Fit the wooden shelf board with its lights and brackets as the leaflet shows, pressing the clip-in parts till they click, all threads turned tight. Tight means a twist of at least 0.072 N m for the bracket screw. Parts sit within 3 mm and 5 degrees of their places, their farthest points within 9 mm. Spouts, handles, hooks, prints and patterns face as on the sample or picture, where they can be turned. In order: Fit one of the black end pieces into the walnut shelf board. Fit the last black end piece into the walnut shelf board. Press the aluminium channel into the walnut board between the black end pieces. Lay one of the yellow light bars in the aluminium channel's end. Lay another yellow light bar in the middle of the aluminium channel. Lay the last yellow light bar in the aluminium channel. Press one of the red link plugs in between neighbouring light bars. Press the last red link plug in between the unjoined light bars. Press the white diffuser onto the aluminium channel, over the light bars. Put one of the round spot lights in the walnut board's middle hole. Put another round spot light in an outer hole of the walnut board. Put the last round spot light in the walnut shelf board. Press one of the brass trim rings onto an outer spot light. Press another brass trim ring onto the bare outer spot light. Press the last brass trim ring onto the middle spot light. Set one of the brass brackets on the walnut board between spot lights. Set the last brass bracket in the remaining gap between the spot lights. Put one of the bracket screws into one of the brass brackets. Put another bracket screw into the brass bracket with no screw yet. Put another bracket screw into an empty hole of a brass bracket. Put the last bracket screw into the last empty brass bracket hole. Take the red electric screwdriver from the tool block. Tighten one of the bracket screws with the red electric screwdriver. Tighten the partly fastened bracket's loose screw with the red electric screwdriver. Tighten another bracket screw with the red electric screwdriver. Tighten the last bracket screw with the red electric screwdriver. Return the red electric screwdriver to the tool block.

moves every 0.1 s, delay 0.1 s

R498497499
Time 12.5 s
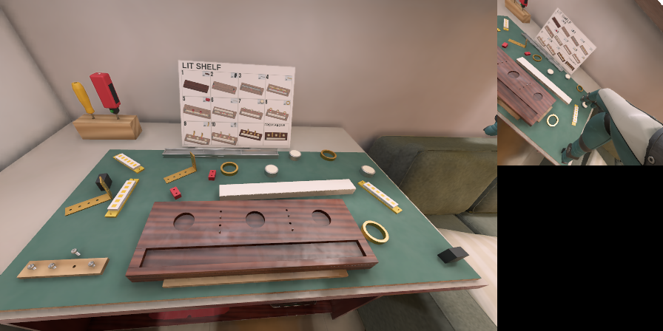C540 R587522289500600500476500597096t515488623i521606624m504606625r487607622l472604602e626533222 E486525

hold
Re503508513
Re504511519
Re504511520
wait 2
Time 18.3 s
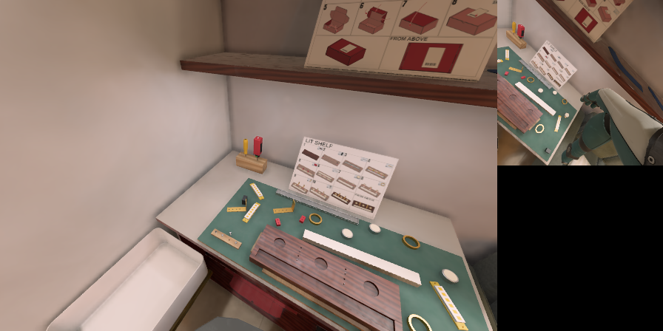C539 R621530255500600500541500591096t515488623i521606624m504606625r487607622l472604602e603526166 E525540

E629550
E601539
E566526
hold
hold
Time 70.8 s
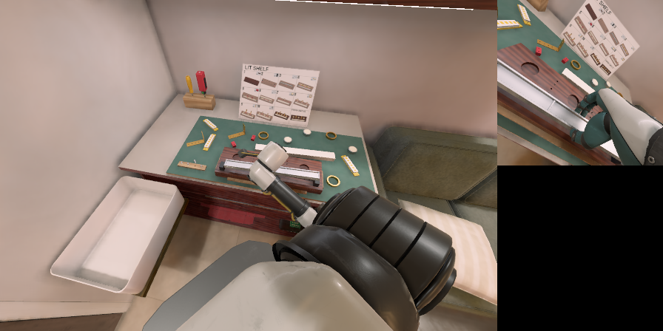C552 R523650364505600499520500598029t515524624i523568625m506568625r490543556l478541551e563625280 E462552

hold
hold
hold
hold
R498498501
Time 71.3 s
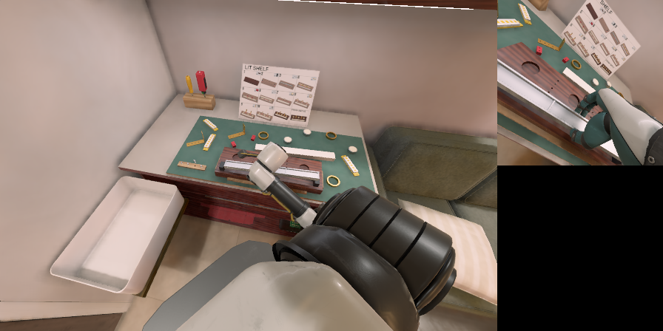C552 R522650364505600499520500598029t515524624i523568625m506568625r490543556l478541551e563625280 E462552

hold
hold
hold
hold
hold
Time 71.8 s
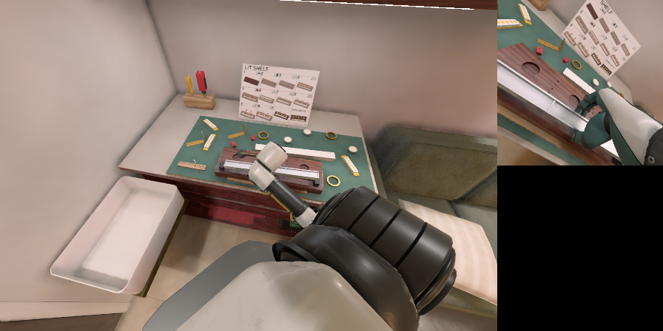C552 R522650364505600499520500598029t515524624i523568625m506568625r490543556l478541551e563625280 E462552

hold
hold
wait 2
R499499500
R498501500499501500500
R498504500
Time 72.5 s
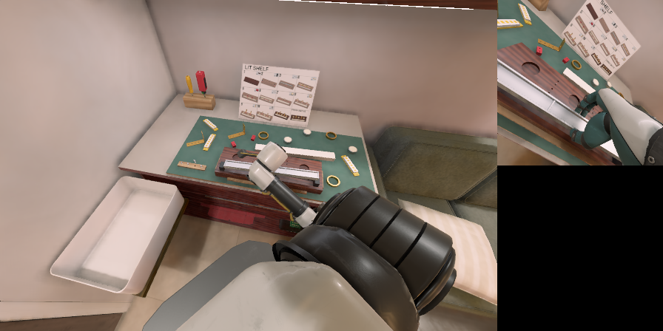C552 R522651364505600499520500598029t515524624i523568625m506568625r490543556l478541551e562626280 E462552

R497504500498500501500
R497504500498500501500
R497503500497500502500
R497504500496500502500
R497503500495500502500
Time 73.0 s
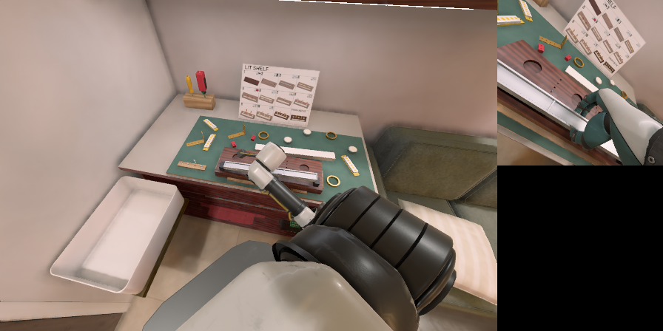C552 R521653364504600495521504598029t515524624i523568625m506568625r490543556l478541551e561626280 E462552

R498504500495500502500
R499504500496500502500
R500504500496500503500
R500504500497500503500
R500504500497500503500
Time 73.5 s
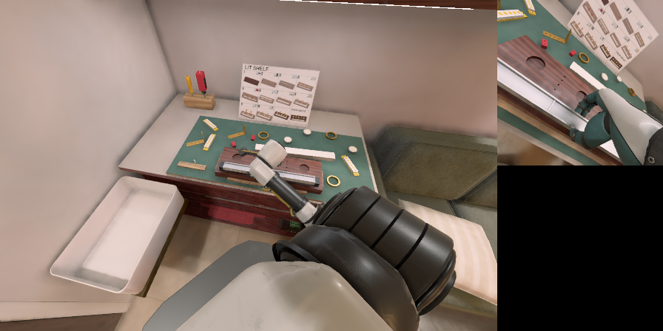C552 R521657364499599487520513597029t515524624i523568625m506568625r490543556l478541551e564624284 E462552

R500505500497500502500
R500504500
R499504500
R499503501
R499501503501500500500
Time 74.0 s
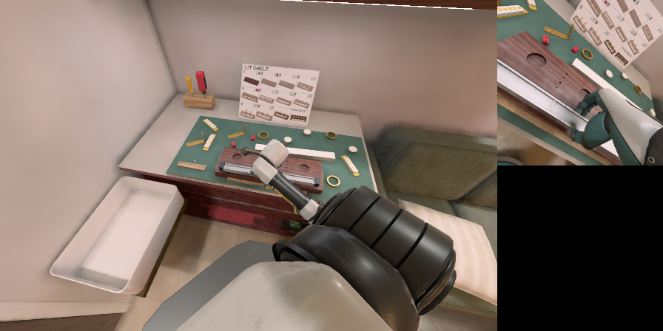C552 R521659364497599484520516597029t515524624i523568625m506568625r490543556l478541551e565623284 E462552

R500499505502500500500
R500499503505500499500
R500499500507500498500
R499500497510500498500t500519495m500492498
R498501496510500498500
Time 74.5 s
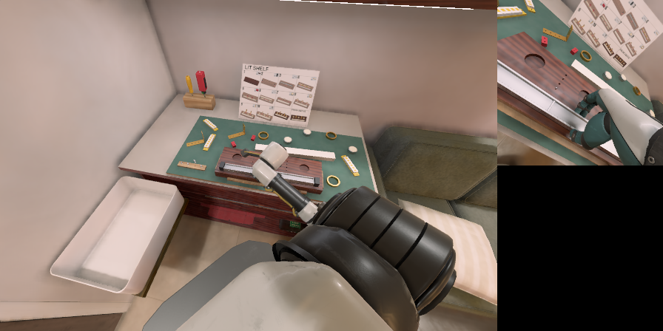C552 R521661366498599489520511597029t515524624i523568625m506568625r490543556l478541551e564624282 E462552

R498501497508500498500
hold
hold
hold
R499499499t501512497i500494499m500495498
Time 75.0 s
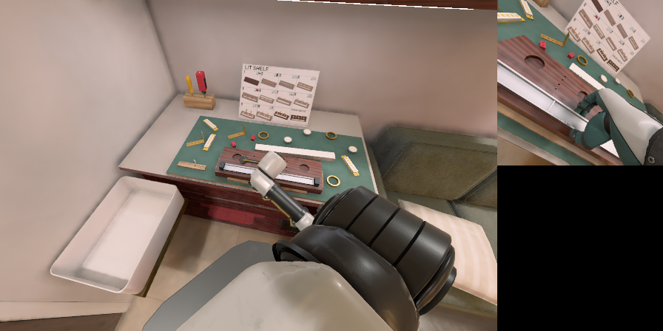C552 R521662365500600499520501598029t515524624i523568625m507568626r490543556l478541551e562626276 E462552

Rt500503500i500499500m500499500
Rt500498500i500502500m500502500
Rt500497500i500504500m500504500
Rt500495500i500506500m500507500r500499501l500500501
Rt500496500r500498504
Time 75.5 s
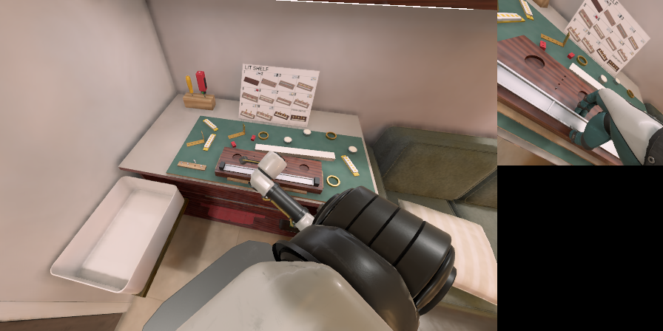C552 R521662365500600499520501598035t515521625i524571626m507571626r490543556l478541551e562626276 E462552

Rt500499500i500502500m500503500r500499503l501498505
Rr500499506l500499503
R499497500r500499505l501497504
R499492499501500500500m499499500r500500504l501498503
R499488496r500500502
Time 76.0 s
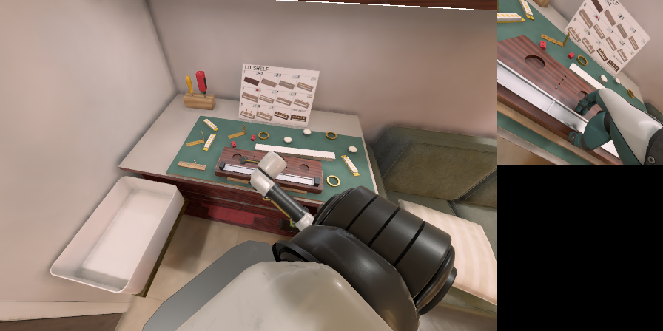C552 R521661365500600499520501598041t515519625i524574626m507575626r490540563l479539556e563626277 E462552

R497490489m500499500r500500502
R496495483l500501501
R496500482
R497503486r500500501l500501501
R497505492l500500501
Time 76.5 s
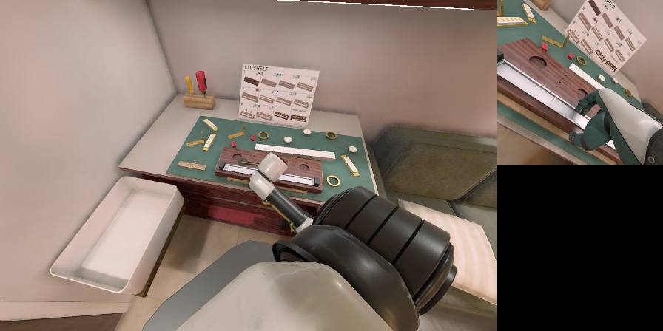C552 R520659360500600500520500598040t515519625i524574626m506574626r490541565l479539558e562627272 E462552

R498507497l500500501
R499507499
R499507499499500500500
R499507498
R499512497498500500500
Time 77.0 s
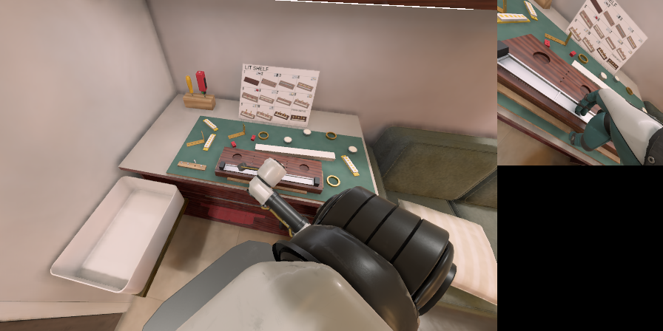C552 R520661358500600500520500598040t515519625i524574626m506574625r490541566l479539560e561628269 E462552

R500516496496500500500m500501500
R500519496
R500519496
hold
Ri501500501
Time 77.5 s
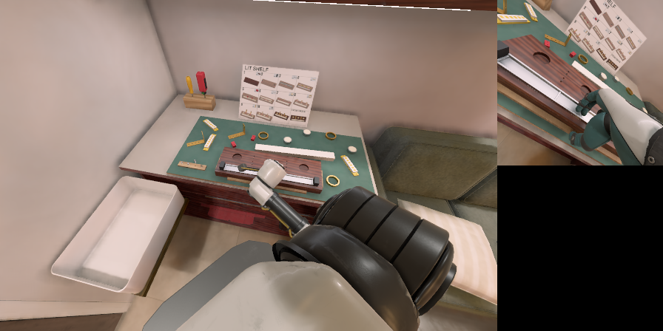C552 R520662360500600502520498598040t515519625i523574625m506574624r490541566l479539560e561628270 E462552

hold
Rm500501502
R500513496m500502502
R499507497495500500500
R499502498496500500500
R499496499498500500500i501500501
R499484499
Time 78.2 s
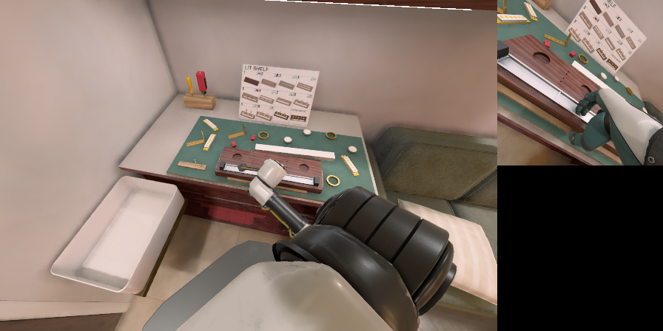C552 R520662359500600501520499598040t515519625i524574626m506574625r490541566l479539560e561628269 E462552

R499470500t500502500i501497500m500499501
R498460500t501505499i500496499m500497499
R499460500t500502500i499498500
R499470499i499500500
R499484500
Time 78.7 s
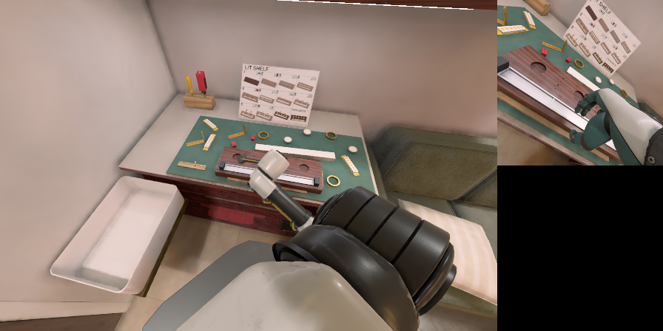C552 R520648358500600500520500598035t515522624i524572626m506572625r490541566l479539560e565625276 E462552

hold
hold
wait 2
B500500498
B502498488
B504496471
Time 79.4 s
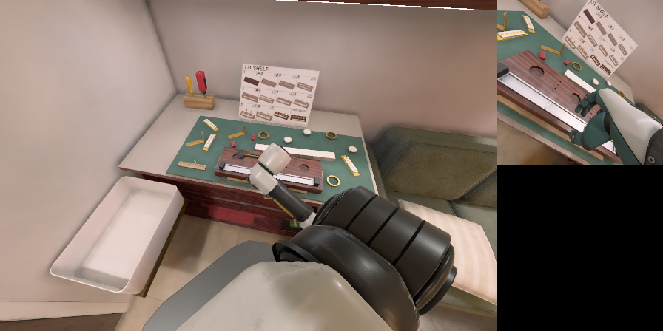C552 R520646358500600500520500598036t515521625i524572626m506572625r490541566l479539560e565625277 E462552

B507493454
B508491442
B510489434
B510489430
B509490435
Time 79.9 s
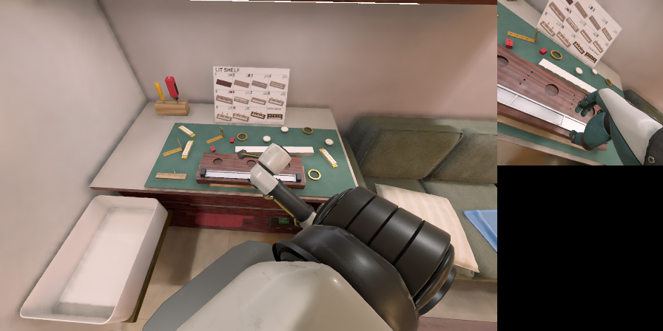C552 R520646358500600500520500598036t515522625i524572626m506572625r490541566l479539560e566625276 E462552

B507491445
R498498498 B506494459
B504497476
hold
hold
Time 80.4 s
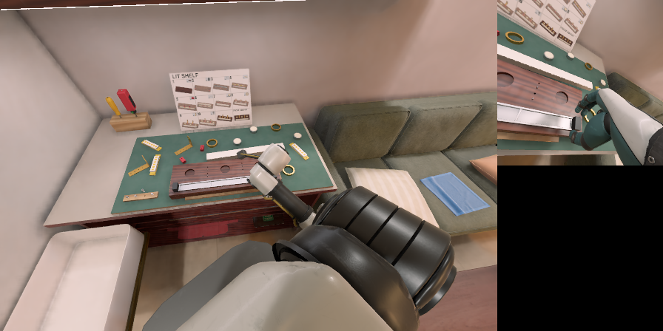C552 R520646358499600500520500598036t515522625i524572626m506572625r490541566l479539560e564625276 E462552

hold
hold
hold
R508501510500505500500
R518503521500510500500
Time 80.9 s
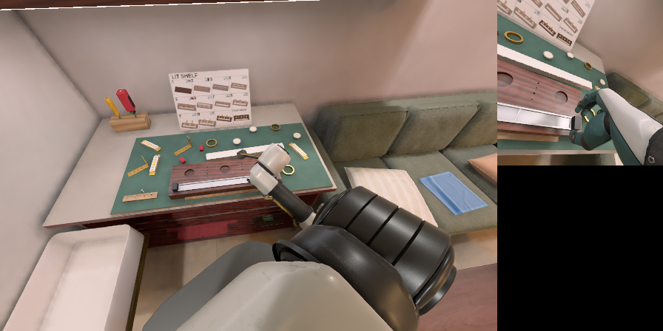C552 R520646358500600500520500598036t515522625i524572626m506572625r490541566l479539560e565625277 E462552

R530505535500516500500
R538507543500520500500
R542508548500522500500
R543508549500523500500
R542507548500522499500
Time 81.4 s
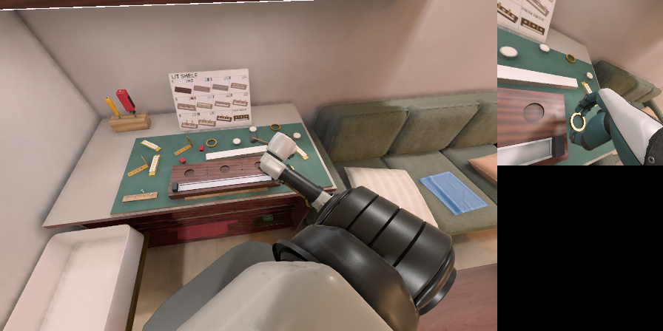C552 R536650377499600499548501588036t515522625i524572626m506572625r490541566l479539560e576613294 E462552

R543507548501523499500
R543508548501523499500
R543509548501522499500
R538511543500520499500
R532513536500517499500
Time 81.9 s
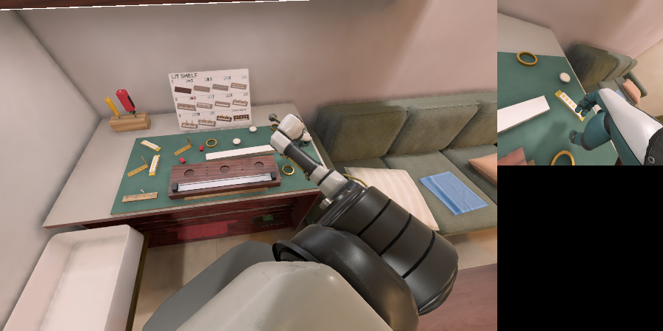C552 R556653398499600500575501566036t515522625i524572626m506572625r490541566l479539560e569610306 E462552

R520515523500511499500
R509515510501505499500
R501510502
R499504499
R499499498500500500500
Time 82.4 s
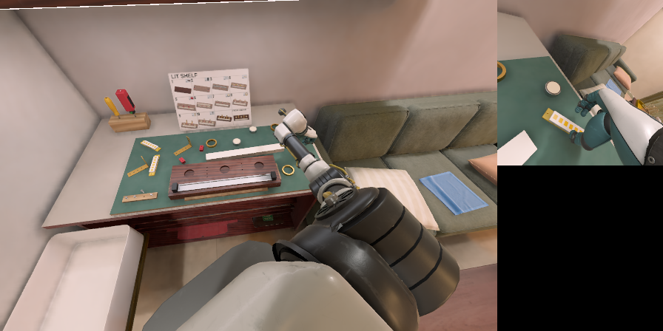C552 R565660408500600500585500553036t515522625i524572626m506572625r490541566l479539560e558609314 E462552

hold
hold
R498506500
R498513500
R497518499
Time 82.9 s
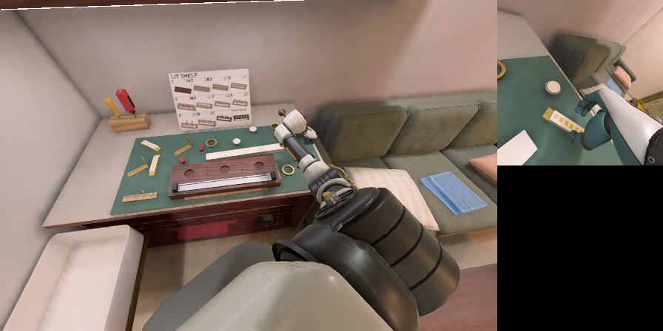C552 R565662409500600499585500553036t515522625i524572626m506572625r490541566l479539560e556610315 E462552

R498516499t500505500i500494500m500495500
R499513499
R500507499t500505500i500494500m500495500
R500502499t500505500i500494500m500495500
Rt500505500i500494500m500495500
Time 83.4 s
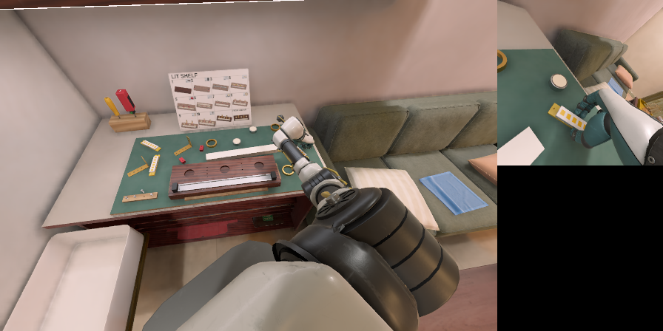C552 R565669409500600499585500553025t515527625i524565626m506567625r490541566l479539560e553611315 E462552

Rt500500499i500498500m500495500
Rt500502499i500497499m500499500
Rt501507498i499495498m500498499r500500499l500500499
Rt501513497i499494498m500497498r500500497l501500497
Rt501514497i499494498m500496498
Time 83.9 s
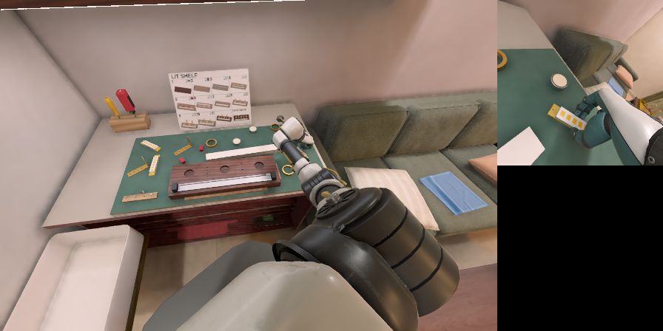C552 R565669409500600500585500553021t515527624i524562626m506563625r490541566l478539559e553611315 E462552

Rr500500497l501501497
Ri499493498r500500497l501501497
hold
Rm500495498r500500497l500500498
hold
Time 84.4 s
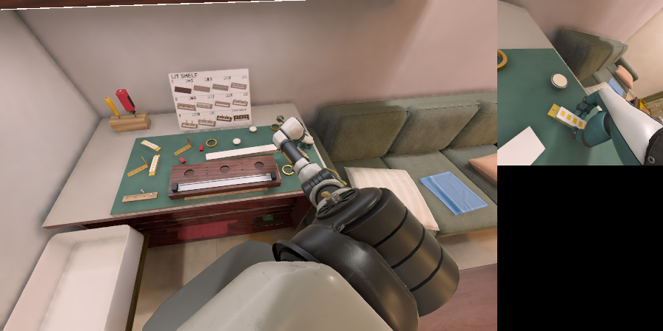C552 R565669409500600499585500553020t515529624i524563626m506564625r491540560l479540554e553611315 E462552

Rt502512497r500500497l500500498
R500498498
hold
Rr499501498l500501499
R500498498
hold
Rr500502499l500501499
R500491499
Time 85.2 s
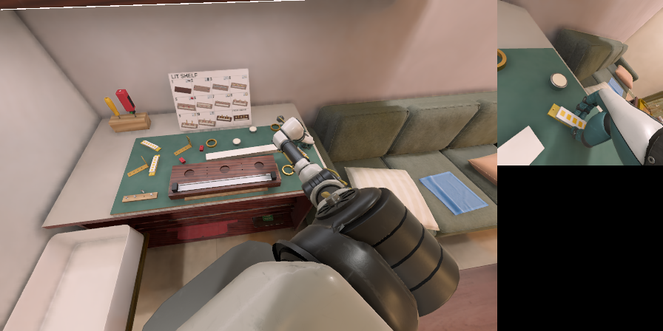C552 R565669408500600500585500553020t515529624i524563626m507564625r490542556l478541551e553611314 E462552

R500478499
R497461497501499500500
R491448491500495500500
R480450481499488500500
R466465469498480500500
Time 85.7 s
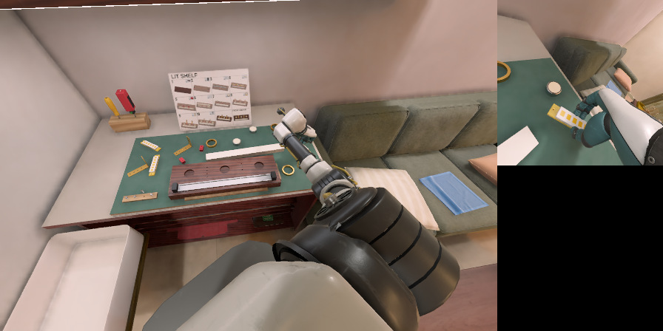C552 R563655407500600500583500556020t515529624i524563626m507564625r490543556l478542551e560610313 E462552

R455483460497474500500
R450493456496471500500
R450498456496471501500
R449499456496471501500
R449500456496470502500
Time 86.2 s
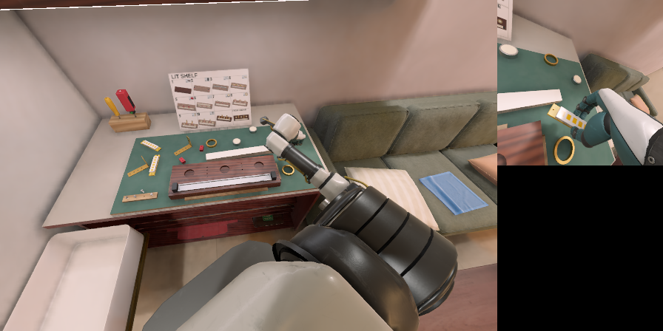C552 R540648386501600495548503588020t515529624i524563626m507564625r490543556l478542551e573612300 E462552

R449499457496470502500
R449500456496471502500
R449500456496471502500
R452504460496473502500
R459510466497476502500
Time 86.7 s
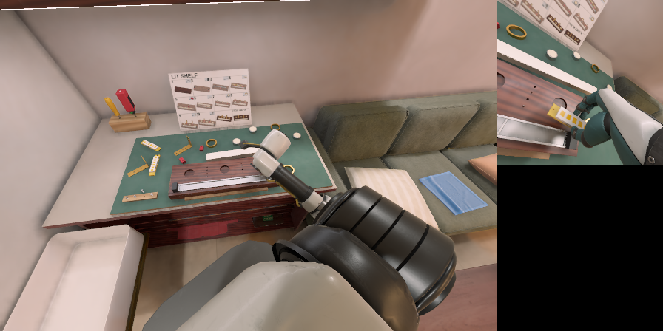C552 R519649367502600491506509599020t515529624i524563626m507564625r490543556l478542551e567620289 E462552

R470516475497483502500
R484518486498491501500
R494515495
R499508499500499500500
hold
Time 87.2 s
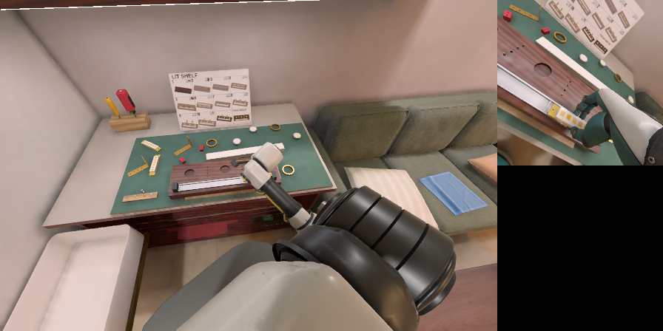C552 R509656359503599488486512598020t515529624i524563626m507564625r490543556l478542551e557628279 E462552

hold
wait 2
R499498500
hold
R498499501
hold
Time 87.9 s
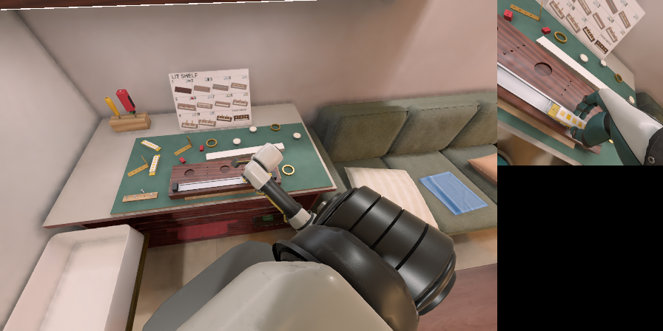C552 R509656359503599488486512598020t515529624i524563626m507563625r490543556l478542551e557628279 E462552

hold
hold
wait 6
R499500499500501500500
R499502500499502501500
R499504500
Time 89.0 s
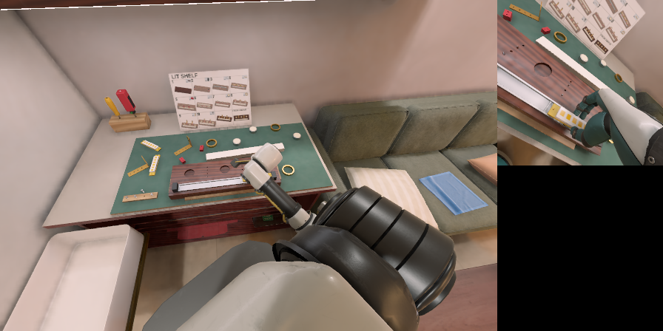C552 R509657359502599488487512598020t515529624i524563626m507563625r490543556l478542551e556628279 E462552

R499504501
R499504501501500499500
R498502502
R497500501504500499500
R497499499507500499500
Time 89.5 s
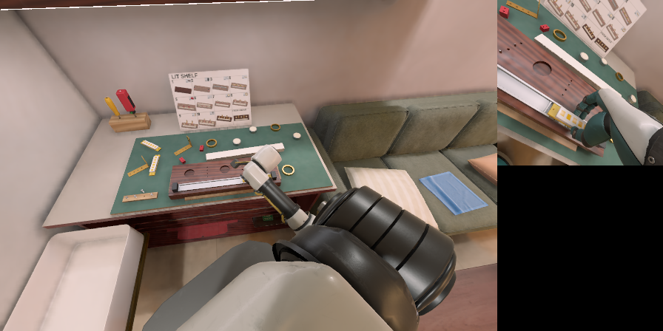C552 R508659360503599489487511599020t515529624i524563626m507563625r490543556l478542551e555629278 E462552

R497500497509500499500
R496500496508500499500
R497500497505500501500
R499501498502500503500
hold
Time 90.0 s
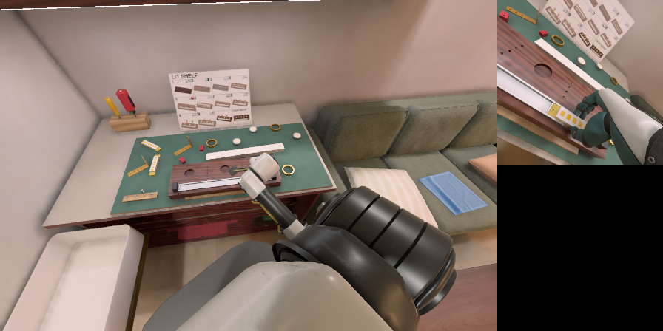C552 R508659360502600499488501599020t515529624i524563626m507563625r490543556l478542551e554630271 E462552

R500500499500500502500
hold
hold
Rt501510498i499495499m499496499
Rt501504499i500498499m500499499
Rt500499500i500501500m500501500
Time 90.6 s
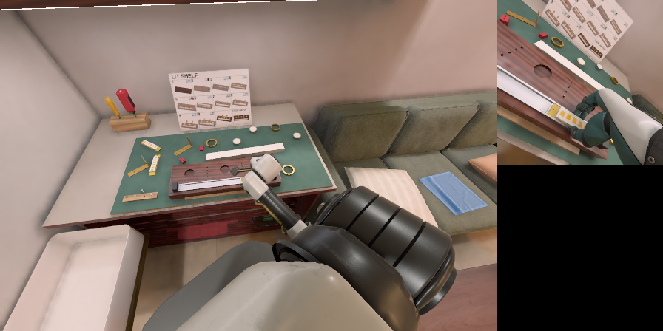C552 R508660359500600499487501599020t515529624i524563626m506564625r490543556l478542551e555629271 E462552

Rt500497500i500503500m500503500
Rt500495500i500504500m500504500
Rm500504500
Rt500498500
Ri500502500r500499502l500499501
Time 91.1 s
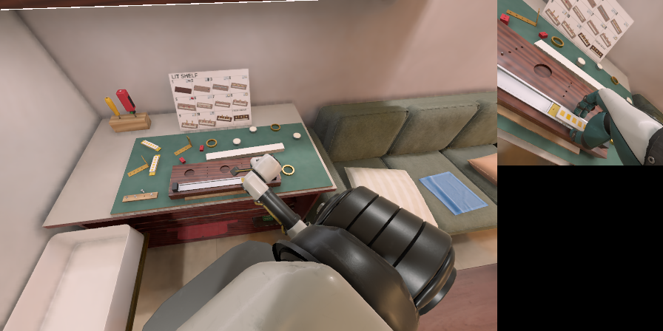C552 R508660359500600499488501599030t515524624i524568626m506568625r490543556l478542551e555629271 E462552

R499497500r500497503l500498505
R499486500r500498506l500499504
R499473500t500498500i500503500m500503501r500499504l501498504
R499464500l501499504
R499463500r500500502l501499504
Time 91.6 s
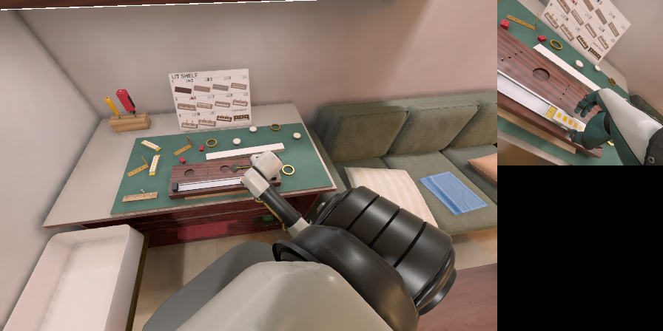C552 R508652359500600499487501599034t515522624i524571626m507571626r490540562l479539556e556629274 E462552

R498474500m500501500r500500502l500501503
R498488500r500500502l500500502
Rr500500502l500500501
R499498499r500500502
Rr500500502
hold
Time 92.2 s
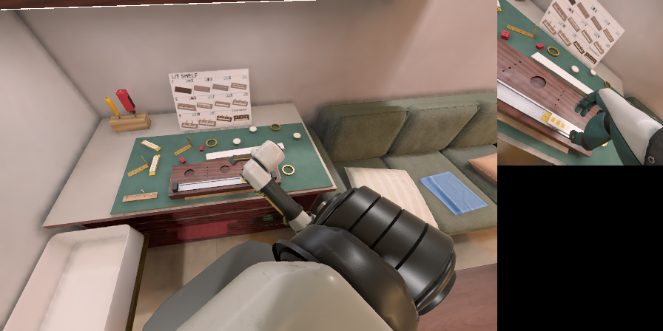C552 R508645359500600499487501599035t515522624i524572626m507572626r490540565l478539560e557628277 E462552

B501500502
R499499500 B505500510
B512499522
B519499536
B525499547
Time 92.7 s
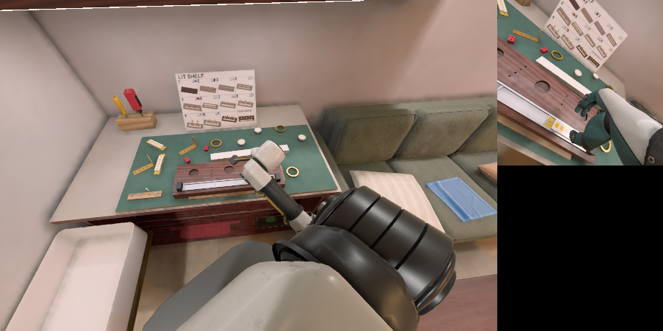C552 R507645360500600500487500599035t515522624i524572626m507572626r490540566l478539560e556628279 E462552

B530500557
B534500566
B537500573
B540500578
B542500580
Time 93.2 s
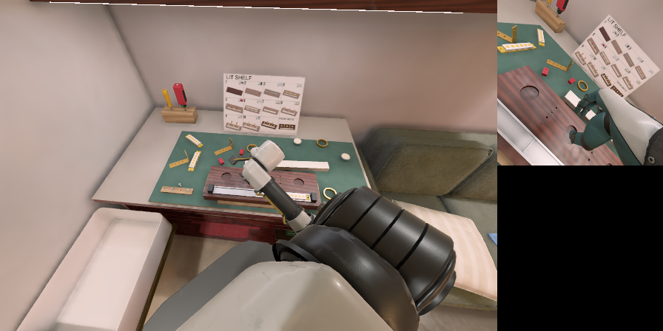C552 R507645360500600499487501599035t515522624i524572626m507572626r490540566l478539560e558628274 E462552

B542500580
B540500577
B538501574
B535501568
B531500560
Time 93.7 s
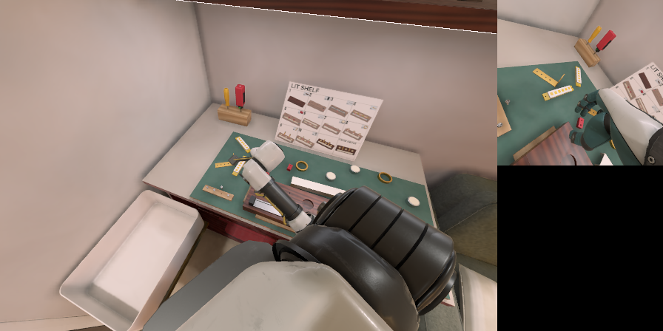C552 R508646359500600499487501599035t515522624i524572626m507572626r490540566l478539560e556628276 E462552

B526499551
B520499540
B514499527
B507500513
hold
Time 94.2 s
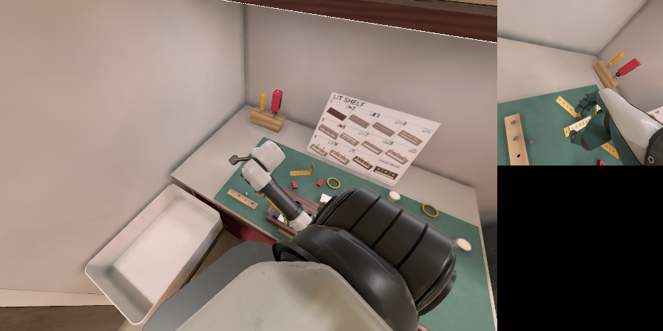C552 R508646359500600499487501599035t515522624i524572626m507572626r490540566l478539560e557628276 E462552

hold
hold
hold
hold
R502501508500506500500
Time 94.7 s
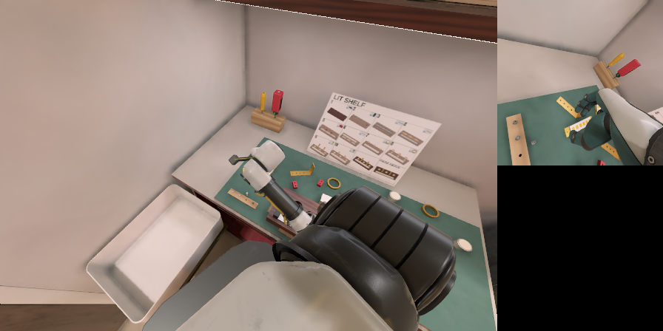C552 R508645360500600499487501599035t515522624i524572626m507572626r490540566l478539560e557628278 E462552

R507502517500513500500
R514504527500522500500
R517506534500527499500
R519507538501530499500
R519507539501531499500
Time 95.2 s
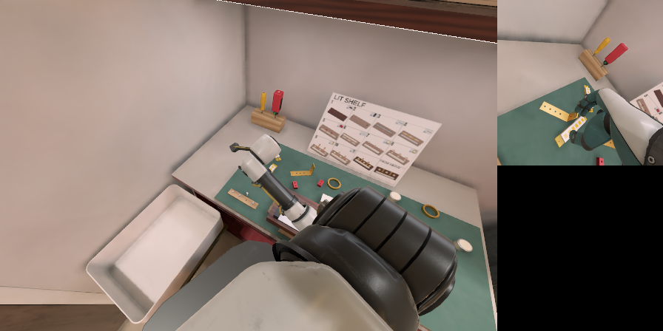C552 R513648371500600499517501599035t515522624i524572626m507572626r490540566l478539560e554627284 E462552

R519507539501531499500
R519506538500531500500
R519506538500531500500
R520506538501531499500
R520507539501531499500
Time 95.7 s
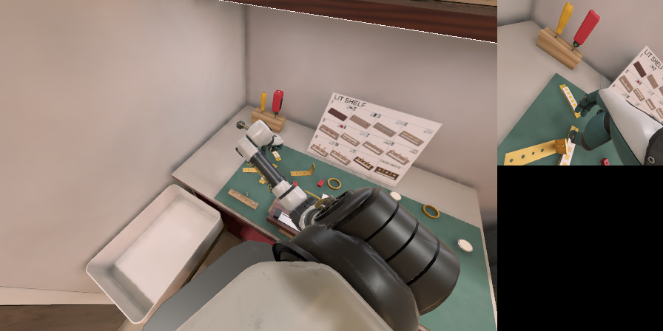C552 R524652391500600499567501574035t515522624i524572626m507572626r490540566l478539560e542623302 E462552

R519507538501530499500
R518509535501528500500
R515512529501524499500
R510514518500516499500
R505514508500508500500
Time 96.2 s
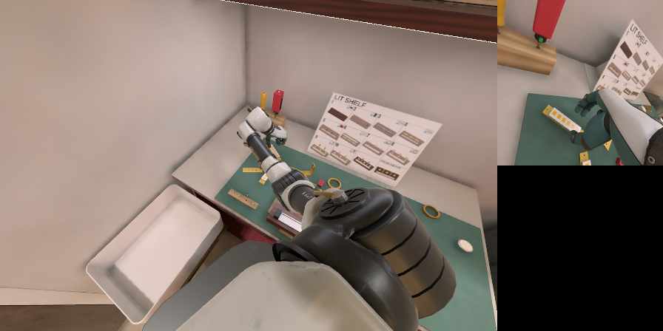C552 R532657406500600500591500541035t515522624i524572626m507572626r490540566l478539560e531614316 E462552

R502509501
hold
hold
hold
hold
hold
